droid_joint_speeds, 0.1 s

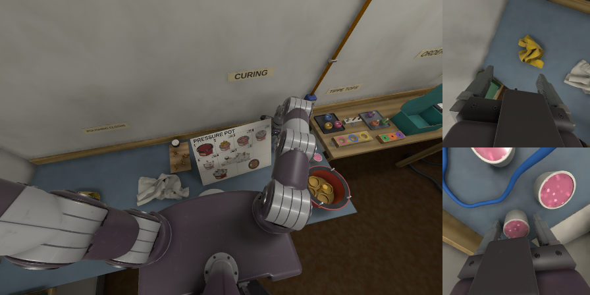R joints 29 80 6 57 0 37 88, 506 -433 29, 0 0 -100, -89 46 0, 70. L joints 65 14 -7 132 0 10 -51, 232 561 377, 21 46 -86, 30 -87 -39, 94. Torso joints 823. Base. Camera 8 -13 882, 49 -10 -87, -20 -98 0

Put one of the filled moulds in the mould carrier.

[0.00, 0.04, -0.02, -0.04, 0.00, 0.03, 0.01, 0.68, 0.00, 0.00, 0.00, 0.00, 0.00, 0.00, 0.00, 0.00, 0.000, 0.000, 0.000, 0.00]
